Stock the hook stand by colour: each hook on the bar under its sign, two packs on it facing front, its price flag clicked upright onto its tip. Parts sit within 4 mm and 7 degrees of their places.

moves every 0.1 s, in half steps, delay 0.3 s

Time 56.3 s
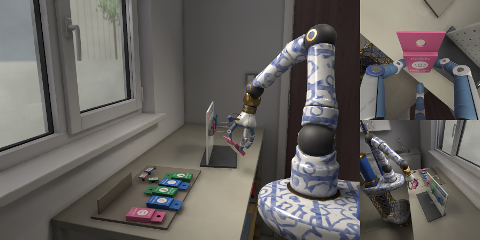C512 R567597559475597501506500600065t500462646i532519647m461523647e621490503

R523510535494524529500
R522510536492524530500
R517512536493522532500
R510514536493522532500
R502516534493522532500
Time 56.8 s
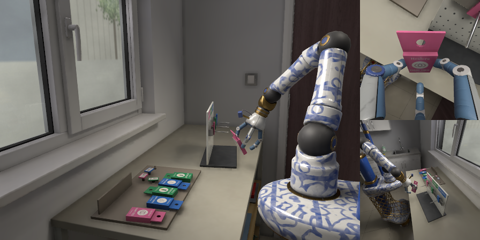C512 R573599568452588504527511596065t500462646i532519647m461523647e636496508

R492516530491520531500
R485516525491520531500e565572527
R479516520491520531500
R478512513493516527500
R481508507495512519500
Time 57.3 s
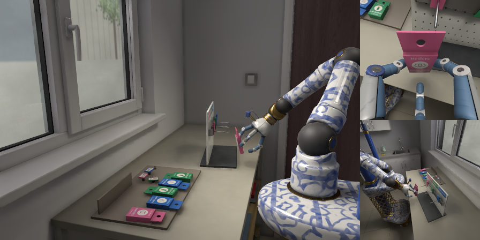C512 R574602577431571510540527588065t500462646i532519647m461523647e654510516

R490504503497506511500
R496502500
hold
hold
hold
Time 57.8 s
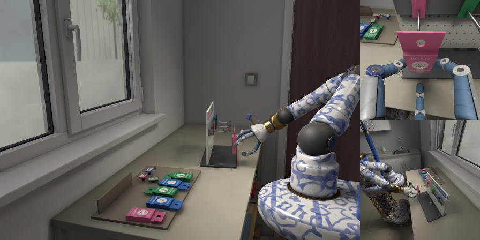C512 R570605580419557515544541580065t500462646i532519647m461523647e665524520

hold
hold
R501500497
hold
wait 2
R482502501503502501500
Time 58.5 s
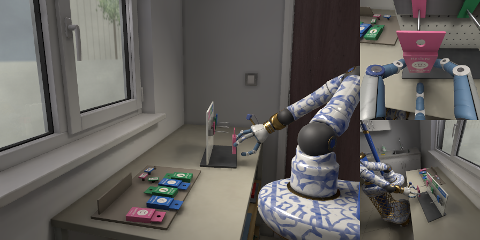C512 R570605580419556515543541580065t500462646i532519647m461523647e665525520

R466502502505504501500
R463502504
R468500505
R466500506
R462498506
R460498507
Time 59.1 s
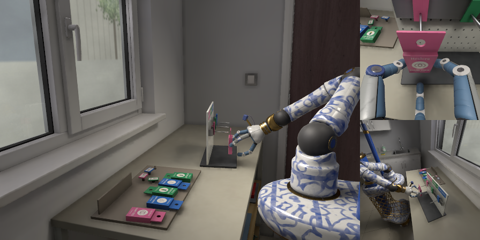C512 R564605581419556518544539581065t500462646i532519647m461523647e664526522

R460500507
R469502507
R479502503
R489500502
hold
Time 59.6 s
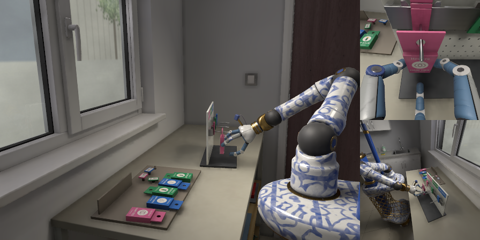C512 R555605583419556518544539581065t500462646i532519647m461523647e658526528

R500500500
hold
Rt500491500i508504500
Rt500485500i510506500
Rt500484500i510506501
Rt500492500i507504500
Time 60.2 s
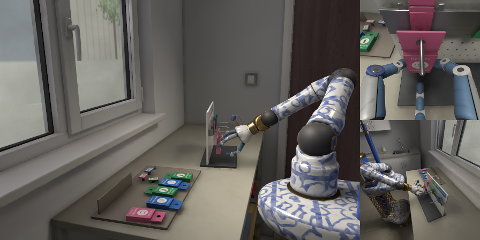C512 R552605583419556518545539580065t500462646i532519647m461523647e657527530

Rt500502500i501500500
Rt500506500i499499499
hold
hold
Rt500502500i499499500
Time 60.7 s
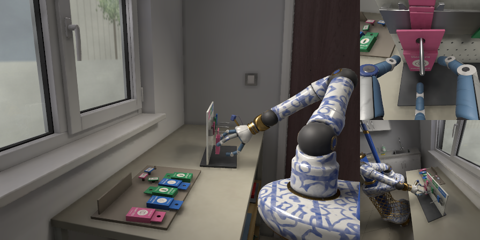C512 R552605583419556518545539580082t500447646i543525647m461523647e657527530

hold
hold
R523500496t500502500i498499500m502499500
R546498487499500498500t500507500i491495499m509494499
R565490473497500488500t500502500i497498500m503498500
R570482453495500475500i501500500m498501500
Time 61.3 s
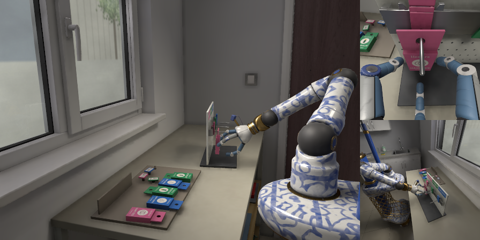C512 R552605583419556518545539580076t500453646i540523646m461523647e657527530

R562472435491502466500t500497500
R546468421489502462500
R516466414491500461500i501501500
R489466411491500461500
R462470413489502462500e351416407
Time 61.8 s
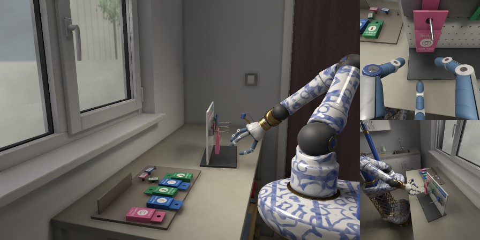C512 R567602574428567517551535579071t500456646i538522646m463521647e655511516

R441474417489502462500e341438409
R427480425489500462500e346462417
R420484432489500462500
R419488442489500467500
R421490454491500470500
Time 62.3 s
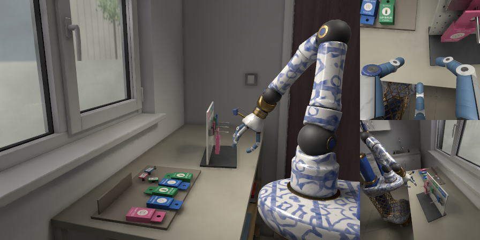C512 R563594552455588511562522575073t500455646i539522646m462522646e621486491

R418494460491502470500
R412500462492502467500
R406506463492502467500
R402512468491500466500
R398520473491500466500e386574601
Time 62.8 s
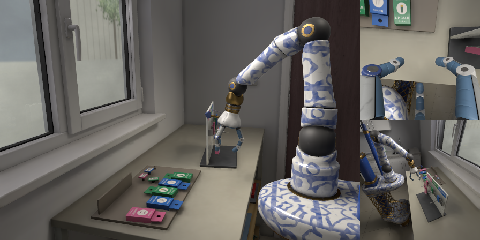C512 R544592538484599503567509574074t500455646i539522646m461522646e608486494

R397530480493500465500e368590583
R402540491493502465500
R410552502493502465500
R428558513492500467500
R450552518495500475500
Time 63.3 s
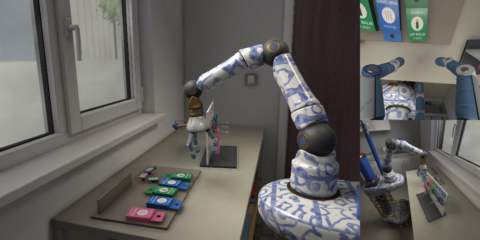C512 R520596531515599496568493573074t500455646i539522646m461522646e583502520

R471536515495500484500
R488516507499500494500
R497504502
hold
hold
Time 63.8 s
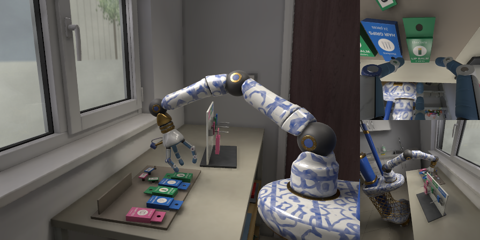C512 R504608533541591489566479573074t500455646i539522646m461522646e555528525

hold
R504516500500498500500
R506530499500496500500
R506534499500496500500
R503528498e502510508
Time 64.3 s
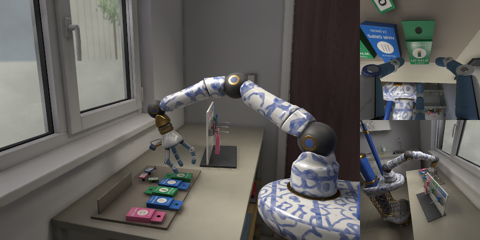C512 R504609534541591489565479573074t500455646i539522646m461522646e554529525

R502524499e501512509
R500520500e501510506
R500512500
hold
hold
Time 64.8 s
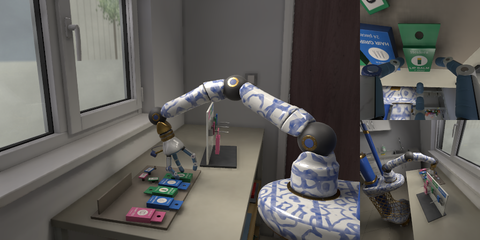C512 R505617534541591490564479574074t500455646i539522646m461522646e554531526

hold
Rt500508500i494496500
hold
hold
Rt500503500i496498500
Rt500504500i494496500
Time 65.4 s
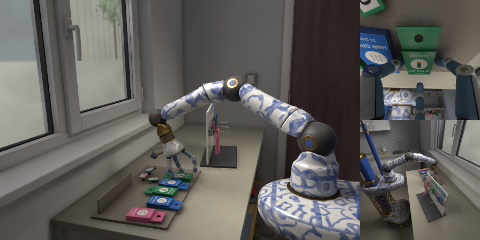C512 R505618534541591490564479574069t500458646i537521646m461522646e554532526

Rt500505500i493495500
Rt500507500i492493499
Rt500507500i492492498
Rt500508499i493490497
Rt500508498i494489497
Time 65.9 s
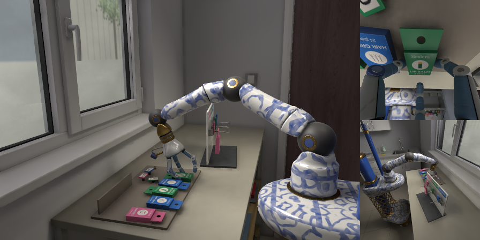C512 R505618534541591490564479574065t500461647i533521647m461522646e554532526

hold
hold
R509478495502500503500
R520458490502498508500
R549444480503498521500
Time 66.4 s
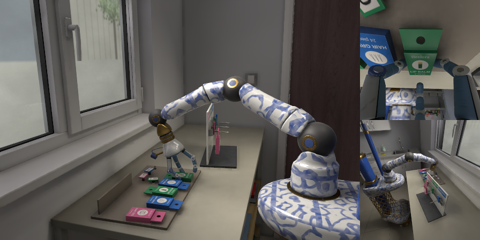C512 R505618534541591490564479574064t500463647i533520647m461522646e554532527

R575446474504498530500e618382490
R601452482507500535500e643376478
R609460495507500535500e648388458
R610468513505500536500e643404440
R611474527505498536500e633422423
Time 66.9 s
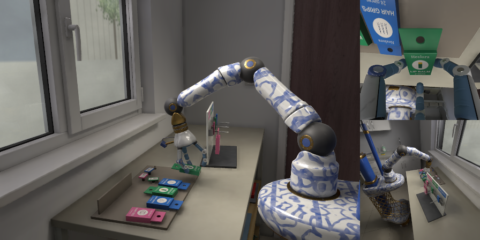C512 R516608529526596494566487574064t500463647i533520647m461522646e569515525

R610482537506500534500e616438414
R608486545506500534500e595454409
R603490552507498535500e572466413
R599494560507498535500e554480430
R597498568507500535500
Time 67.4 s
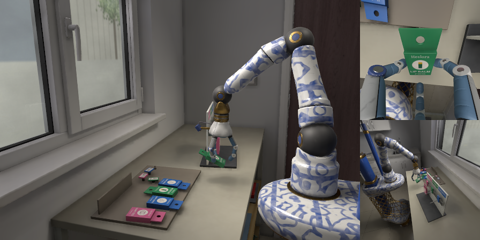C512 R543601535493600501567504575064t500463647i533520647m461522646e604491508

R594498572507500535500
R590500577507500535500
R585502580507498535500
R575506586507498535500
R569508592507500535500e637596542
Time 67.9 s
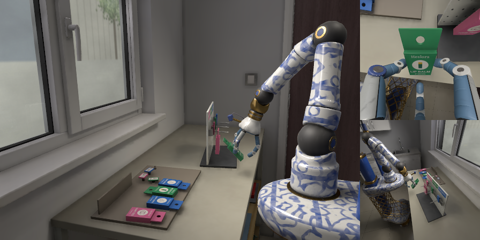C512 R567599551461592507562520576064t500463647i533520647m461522646e624488496

R556510597509500534500
R543514603510500536500
R519516605508500537500
R498520606507500535500
R472520601507500535500
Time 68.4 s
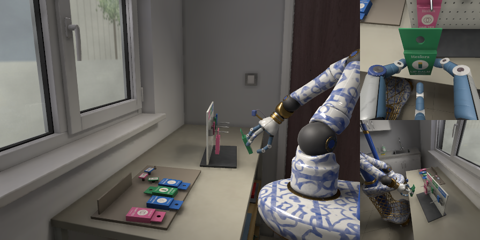C512 R584601574434574512552534579064t500463647i533520647m461522646e660509507

R451518590509500534500
R445514568509500530500
R451510543506500522500
R468504521503502512500e496546521
hold
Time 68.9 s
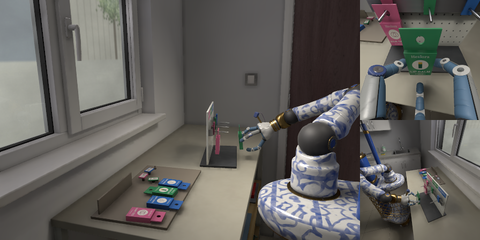C512 R579606600414549514538543582064t500463647i533520647m461522646e671541525

hold
hold
hold
R500498500
R500496500
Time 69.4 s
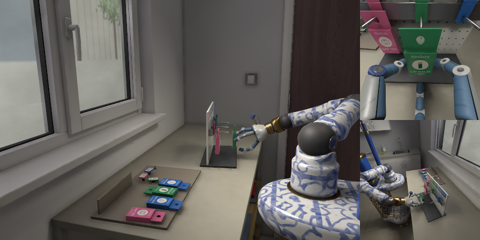C512 R574606604411542516535544582064t500463647i533520647m461522646e670552530

hold
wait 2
R482498501499500503500
R467496503499502503500
R464498505
R468498505
